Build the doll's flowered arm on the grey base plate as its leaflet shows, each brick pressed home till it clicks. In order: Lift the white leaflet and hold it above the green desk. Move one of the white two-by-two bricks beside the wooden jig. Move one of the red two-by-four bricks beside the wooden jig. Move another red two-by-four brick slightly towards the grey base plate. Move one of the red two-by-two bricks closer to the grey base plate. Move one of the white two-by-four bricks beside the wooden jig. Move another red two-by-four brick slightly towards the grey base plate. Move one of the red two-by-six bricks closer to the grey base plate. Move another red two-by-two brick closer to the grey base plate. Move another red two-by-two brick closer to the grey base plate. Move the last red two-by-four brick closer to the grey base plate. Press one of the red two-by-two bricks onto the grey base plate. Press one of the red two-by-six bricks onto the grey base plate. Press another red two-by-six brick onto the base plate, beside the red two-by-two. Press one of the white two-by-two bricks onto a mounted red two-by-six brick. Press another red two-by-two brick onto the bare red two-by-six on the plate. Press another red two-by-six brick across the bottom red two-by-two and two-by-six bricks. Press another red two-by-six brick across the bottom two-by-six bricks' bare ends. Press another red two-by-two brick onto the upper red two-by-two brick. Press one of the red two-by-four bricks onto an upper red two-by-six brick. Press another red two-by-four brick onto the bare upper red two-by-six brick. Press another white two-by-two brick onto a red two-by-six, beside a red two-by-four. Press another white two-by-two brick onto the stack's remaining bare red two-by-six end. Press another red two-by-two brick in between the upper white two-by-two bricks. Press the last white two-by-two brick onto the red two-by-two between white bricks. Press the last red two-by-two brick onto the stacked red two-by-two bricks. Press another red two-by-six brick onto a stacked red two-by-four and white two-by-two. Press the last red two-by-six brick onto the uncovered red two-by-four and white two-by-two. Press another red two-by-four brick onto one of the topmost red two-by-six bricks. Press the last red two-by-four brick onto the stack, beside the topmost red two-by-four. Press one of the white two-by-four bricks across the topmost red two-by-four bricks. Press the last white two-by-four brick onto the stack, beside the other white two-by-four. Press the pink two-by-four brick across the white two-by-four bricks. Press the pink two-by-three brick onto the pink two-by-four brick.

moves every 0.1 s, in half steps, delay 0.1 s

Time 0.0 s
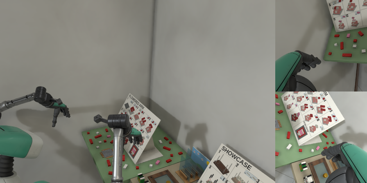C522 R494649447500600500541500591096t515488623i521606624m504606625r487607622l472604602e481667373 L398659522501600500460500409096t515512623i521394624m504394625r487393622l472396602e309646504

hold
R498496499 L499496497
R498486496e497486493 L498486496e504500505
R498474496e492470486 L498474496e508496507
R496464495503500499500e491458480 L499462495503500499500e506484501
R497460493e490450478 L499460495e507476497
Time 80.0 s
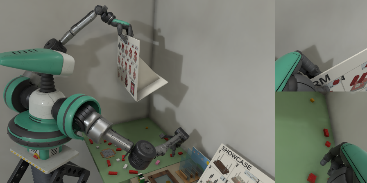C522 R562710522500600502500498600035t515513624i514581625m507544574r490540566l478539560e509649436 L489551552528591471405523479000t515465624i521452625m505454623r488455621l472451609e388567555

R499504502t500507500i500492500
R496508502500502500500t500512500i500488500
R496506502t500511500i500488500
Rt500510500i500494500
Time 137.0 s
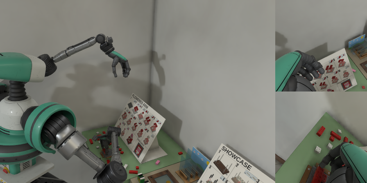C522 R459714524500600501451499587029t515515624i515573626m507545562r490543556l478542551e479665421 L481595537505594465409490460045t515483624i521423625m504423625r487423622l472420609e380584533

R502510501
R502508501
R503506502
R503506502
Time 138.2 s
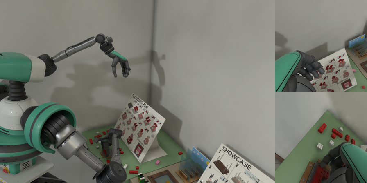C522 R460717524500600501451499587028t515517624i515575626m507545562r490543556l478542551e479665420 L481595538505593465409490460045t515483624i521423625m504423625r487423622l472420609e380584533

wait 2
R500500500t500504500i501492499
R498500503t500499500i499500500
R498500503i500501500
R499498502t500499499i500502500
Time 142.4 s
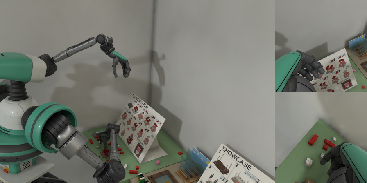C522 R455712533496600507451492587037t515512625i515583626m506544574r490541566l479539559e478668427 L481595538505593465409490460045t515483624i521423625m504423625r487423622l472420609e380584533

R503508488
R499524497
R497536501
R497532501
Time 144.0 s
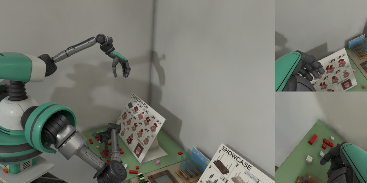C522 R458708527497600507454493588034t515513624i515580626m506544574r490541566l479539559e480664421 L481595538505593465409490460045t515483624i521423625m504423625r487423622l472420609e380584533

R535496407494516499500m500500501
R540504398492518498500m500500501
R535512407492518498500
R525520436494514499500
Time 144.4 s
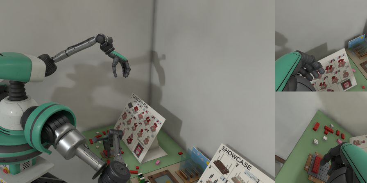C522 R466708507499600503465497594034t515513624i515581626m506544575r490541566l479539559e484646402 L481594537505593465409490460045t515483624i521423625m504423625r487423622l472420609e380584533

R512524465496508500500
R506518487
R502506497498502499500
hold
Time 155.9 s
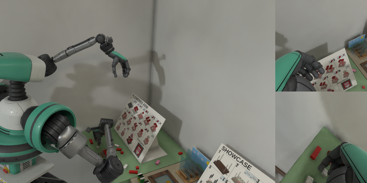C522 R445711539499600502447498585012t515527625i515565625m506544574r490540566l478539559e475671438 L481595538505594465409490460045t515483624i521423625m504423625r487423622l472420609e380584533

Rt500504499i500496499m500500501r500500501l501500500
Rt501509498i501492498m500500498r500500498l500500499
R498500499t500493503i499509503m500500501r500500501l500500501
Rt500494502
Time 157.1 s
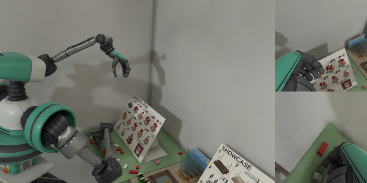C522 R445717538500600501447499584010t515529625i516565626m506544574r490540566l479539559e474672436 L481595538505593465409490460045t515483624i521423625m504423625r487423622l472420609e380584533

hold
hold
R500502500
R500504500
Rt499499500
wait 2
R499504502t500505500i500494500
R498502503
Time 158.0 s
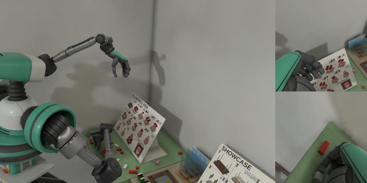C522 R445718538500600501447499585010t515529624i516565626m506544574r490540566l479539559e474673436 L481595537505594465409490460045t515483624i521423625m504423625r487423622l472420609e380584533

Ri501494500
Rt500506500i501494500
Rt500505499i501495499
Rt500509497i501491497m500500498r500501498l500500498
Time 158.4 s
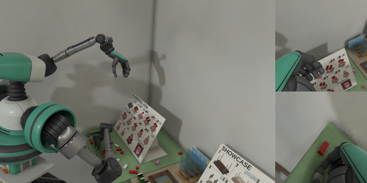C522 R445718538500600501447499585005t515531625i516559627m506544574r490540566l479539559e473673437 L481595537505594465409490460045t515483624i521423625m504423625r487423622l472420609e380584533

Rt501513495i502488495m500500497r500500497l501500497
Rm500500497r500500497
Rt501514496i502488496m500500497r500500497l501501497
Rm500500497r500500497
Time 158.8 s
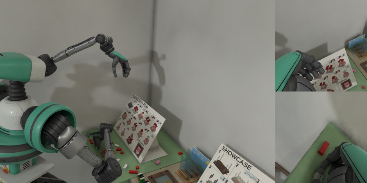C522 R445718538500600501447499585004t515532624i516558626m506544571r490540563l479539557e473673437 L481595537505594465409490460045t515483624i521423625m504423625r487423622l472420609e380584533

R500500500m500500497r500500497l500500498
R501486498m500500497r500500497l500500498
R504470493502502501500
R524462475502506501500m500500497r500501497l500501498
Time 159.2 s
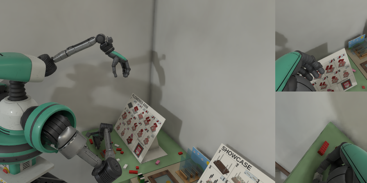C522 R445716538500600501447499585004t515533624i516558626m506544567r490540559l479540554e474672436 L481595538505593465409490460045t515483624i521423625m504423625r487423622l472420609e380584533

R546466455499510502500
R556480445499510502500t502513497m500500497l500501498
R554498446500510500500m500501498r499501499l500501499
R541512459500508500500
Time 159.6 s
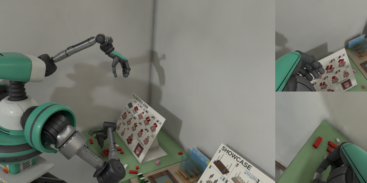C522 R455710529499600502452498588004t515533625i516558626m507544564r490541557l478541551e479666424 L481594537505593465409490460045t515483624i521423625m504423625r487423622l472420609e380584533

R526514476
R512510491498502499500t502513496m500500499r500502499
hold
hold
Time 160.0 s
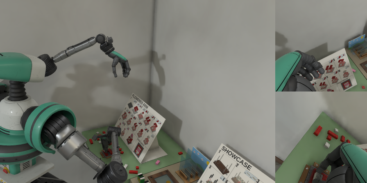C522 R459713524499600501455499589004t515533625i516559626m507545563r490543556l478541551e480664420 L481595537505593465409490460045t515483624i521423625m504423625r487423622l472420609e380584533

hold
R498504499500498500500
R498506499502494501500
R500506500
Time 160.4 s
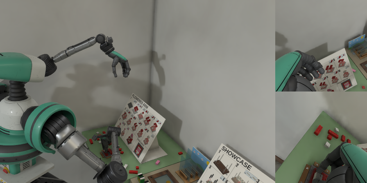C522 R459713524499600501454499589004t515533625i516559626m507545563r490543556l478541551e480664420 L481595537505594465409490460045t515483624i521423625m504423625r487423622l472420609e380584533

R500506500
R500506500
R500504500
R501504498
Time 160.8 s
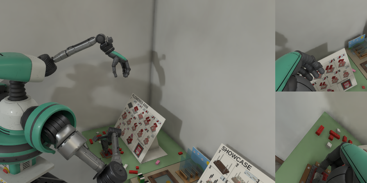C522 R459714524499600502453498588004t515533625i516559626m507545563r490543556l478541551e480664420 L481594537505594465409490460045t515483624i521423625m504423625r487423622l472420609e380584533

R503504495
R504504493
R504504493
hold
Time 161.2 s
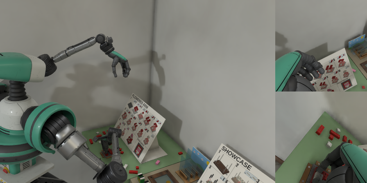C522 R460714523499600502453497588003t516534624i516560626m507545563r490543556l478541551e480664419 L481595538505593465409490460045t515483624i521423625m504423625r487423622l472420609e380584533

Rt502511497
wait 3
R501502498
R499502502
R498502503
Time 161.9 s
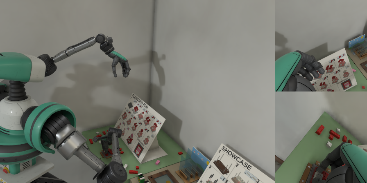C522 R460714524499600502453498588003t516534625i516560626m507545563r490543556l478541551e480664419 L481595537505593465409490460045t515483624i521423625m504423625r487423622l472420609e380584533

R498502503
R497502505
R496502507
R496502507
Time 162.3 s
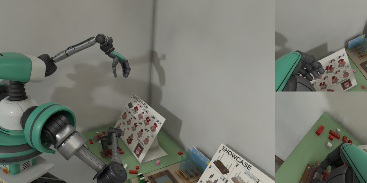C522 R459714524499600502453498588004t516532625i517558626m507545562r490543556l478541551e480665420 L481594537505594465409490460045t515483624i521423625m504423625r487423622l472420609e380584533

hold
hold
hold
R498502499t501508498i500495498
R500502496t500501500i500501500
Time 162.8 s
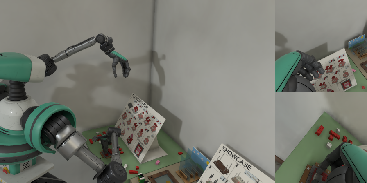C522 R459714524499600502453498588005t516531625i516557626m507545562r490543556l478541551e479665421 L481595537505594465409490460045t515483624i521423625m504423625r487423622l472420609e380584533

R500500496t500499500
Rt500498500i500501500
R500496500t500497500i500501500
R500490500t501496500i500502500
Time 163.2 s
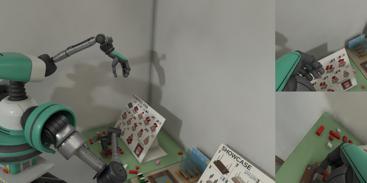C522 R459714524499600502453498588007t516530625i516559626m507545562r490543556l478541551e480664420 L481595538505593465409490460045t515483624i521423625m504423625r487423622l472420609e380584533

R500480500t500492500i499507500m500499504r500498503l500499502
R500472500t499496499r500499503l501498505
R497470510507500504500t499500499m500499508r500498506l500499504
R494476517514500508500
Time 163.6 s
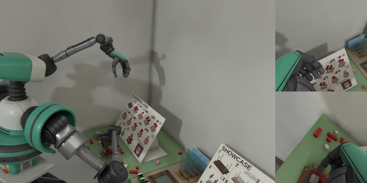C522 R459709525498600504453496588015t515525624i515566626m507544567r490542560l478540555e481663420 L481595537505594465409490460045t515483624i521423625m504423625r487423622l472420609e380584533

R494484517515500509500l500500502
R497490512514500508500m500500502r500500502
R499496506m500500502r500500502
Rm500500502r500500502l500500502
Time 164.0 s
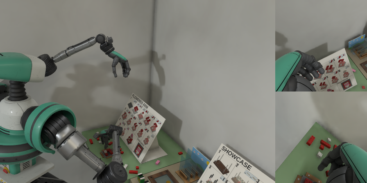C522 R458707528493599513453486587014t515526624i515567626m507543572r490541563l478540557e480664419 L481595537505593465409490460045t515483624i521423625m504423625r487423622l472420609e380584533

Rm499500502r500500502
Rr500500502
Rl501500501
R497510498
R498522496503500499500
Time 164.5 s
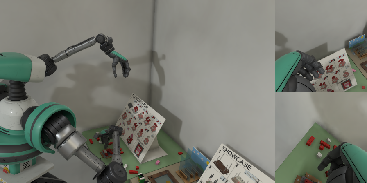C522 R458707528493599513453485587014t515526624i515567626m506543574r490541566l479540559e480664419 L481595537505594465409490460045t515483624i521423625m504423625r487423622l472420609e380584533

R498528496l500499501
R498526499
R497524501
R497530501
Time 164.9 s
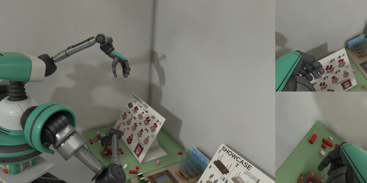C522 R457711528493599514453484587013t516527624i515567626m506543574r490541566l478539560e478665418 L481594537505594465409490460045t515483624i521423625m504423625r487423622l472420609e380584533

R497530501
R497526501t499499501
R499508502t499499502
R500490500499500502500t499498502
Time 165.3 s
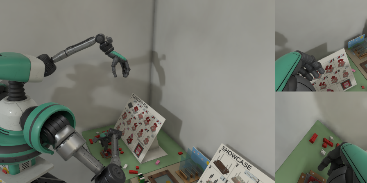C522 R457711527494599513453485587012t515528623i515567626m506543574r490541566l478539560e479665418 L481595537505594465409490460045t515483624i521423625m504423625r487423622l472420609e380584533

R500488504
R498496511
R495516509
R498528503t501501499
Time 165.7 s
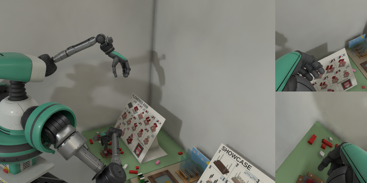C522 R457711529493599514454485587014t514526625i515567626m506543574r490541566l478539560e478666420 L481594537505594465409490460045t515483624i521423625m504423625r487423622l472420609e380584533

R498528499
R498524499t501500500
R499506502
R500490500t502498502
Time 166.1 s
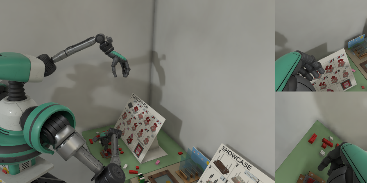C522 R457711529494599513453486587012t514529623i515567626m506543574r490541566l478539560e478666420 L481594537505594465409490460045t515483624i521423625m504423625r487423622l472420609e380584533

R500488496
R502496489
R501516491
R498530499t500500499
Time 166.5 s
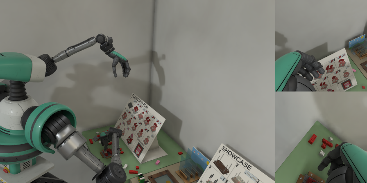C522 R457711528493599514454485587014t516526625i515567626m506543574r490541566l478539560e479665418 L481594537505594465409490460045t515483624i521423625m504423625r487423622l472420609e380584533

R497530501
R497526501t499500500
R500508500
R500488500
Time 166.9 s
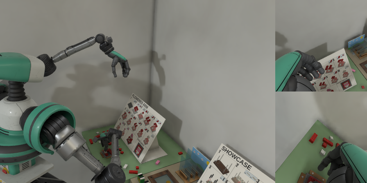C522 R458711527494599513453486587012t515528624i515567626m506543574r490541566l478539560e479665419 L481594537505594465409490460045t515483624i521423625m504423625r487423622l472420609e380584533

R501476503
R501470503502500501500
R500480500
hold
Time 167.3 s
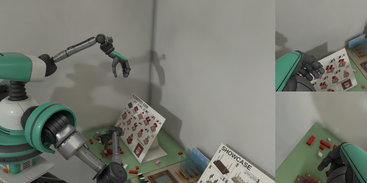C522 R458707528493599513453485587014t515526624i515567626m506543574r490541566l478539560e480664419 L481594537505594465409490460045t515483624i521423625m504423625r487423622l472420609e380584533

hold
hold
R516496500498492499500t500502500i499498499
R536494498496480495500t500505499i500494498l501500499
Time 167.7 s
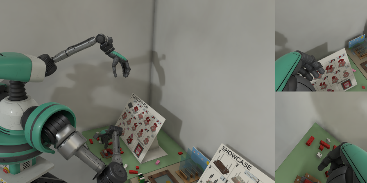C522 R459706528493599512452486586013t515527624i515566626m506543574r490541566l478539560e480663419 L481595537505594465409490460045t515483624i521423625m504423625r487423622l472420609e380584533

R561500499493466491500t501502500i500499500l501500500
R580510499492456490500t501504499i501496499l500500499
R584516499491454492500t501508498i501492498m500500498r500500497l500501498
R578518498491456492500t500499500i500501500m500500501r500499500l500501500
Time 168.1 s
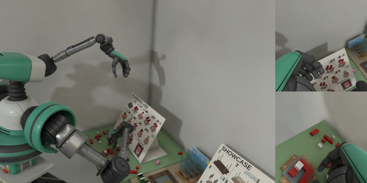C522 R474708527496600505429493570005t516532623i516560624m506543573r490541565l479539559e483662428 L481595537505594465409490460045t515483624i521423625m504423625r487423622l472420609e380584533

R557518499494466494500i499504501r500500501l500500501
R535516500496478495500
R517510499498488496500
R505504499499496497500
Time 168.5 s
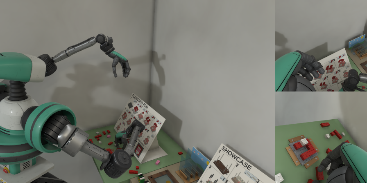C522 R483711527498600501417498555010t515529624i515564625m506543575r490540566l478539560e484661437 L481595537505594465409490460045t515483624i521423625m504423625r487423622l472420609e380584533

hold
R498500499
hold
R504504498498496499500
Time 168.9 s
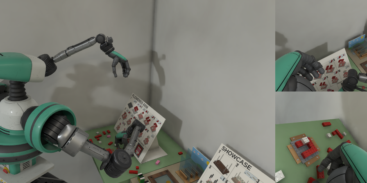C522 R483711527499600501417498555010t515529624i515564625m506543575r490540566l478539560e484661436 L481595537505594465409490460045t515483624i521423625m504423625r487423622l472420609e380584533

R510508495498494499500
R508512495
R503518499500498500500
R500522500
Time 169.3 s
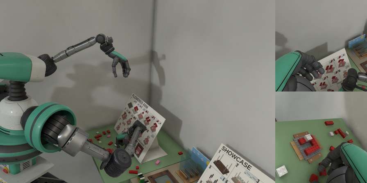C522 R485714526499600500415499553010t515529624i515564625m506543575r490540566l478539560e483661437 L481595537505594465409490460045t515483624i521423625m504423625r487423622l472420609e380584533

R499522502
R498518499
R498510499
hold
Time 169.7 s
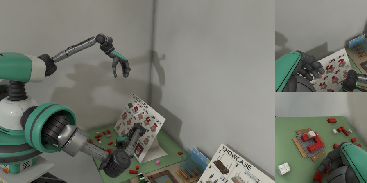C522 R485717526499600501415499553009t515529624i515564625m506543575r490540566l478539560e483662438 L481594537505594465409490460045t515483624i521423625m504423625r487423622l472420609e380584533

hold
Rt500499501
hold
Rt500502500i500499500
Rt500505500i500496500
R500502500500498500500
Rt500505500i500496500
Rt500505500i500496500
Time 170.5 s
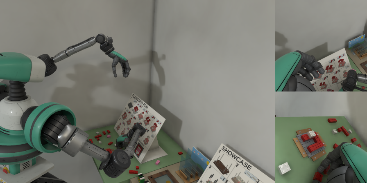C522 R485717526499600501415499552005t515532625i516561625m506543575r490540566l478539560e483662438 L481595537505594465409490460045t515483624i521423625m504423625r487423622l472420609e380584533

Rt500504499i500497499m500500499r500500499
Rt500508497i501493497m500500497r500500497l501500498
Rt501512496i502490496
Rm500500497r500500497l501501497
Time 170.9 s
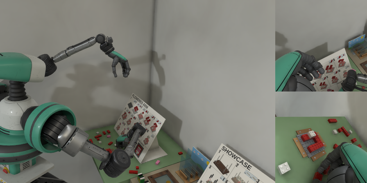C522 R485717526499600501414499552004t515533624i516559625m506543572r490540564l479539558e483662438 L481595537505594465409490460045t515483624i521423625m504423625r487423622l472420609e380584533

Rm500500497r500500497
Rm500500497r500500497l501500497
R498500499m500500497r500500497l500500498
R498484499500504500500
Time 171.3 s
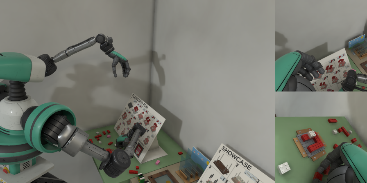C522 R485717526499600501414499552003t515533624i516559625m506544569r490540561l479540555e483662438 L481595537505594465409490460045t515483624i521423625m504423625r487423622l472420609e380584533

R493466500500512500500m500500497r500501497l500500498
R471460501502530501500
R447466503501548503500m500500497r500501497l500501498
R433482502499554502500
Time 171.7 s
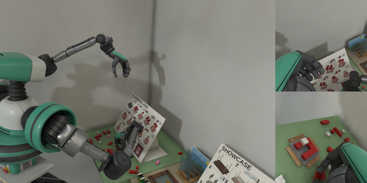C522 R479711527499600501427499568003t515533624i516559625m506544566r490541558l479540553e483661431 L481595537505593465409490460045t515483624i521423625m504423625r487423622l472420609e380584533

R430494504499554502500m500500497r499501499l500501498
R441504504501544503500
R458506503502532501500
R481504500500516500500m500501499r500501499l500501500
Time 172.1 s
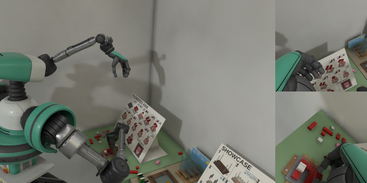C522 R467711528499600501453498588003t515533624i516559625m506544563r490542557l478541551e482663424 L481595537505593465409490460045t515483624i521423625m504423625r487423622l472420609e380584533

R494502499
hold
hold
R501508503
R501516505502498501500
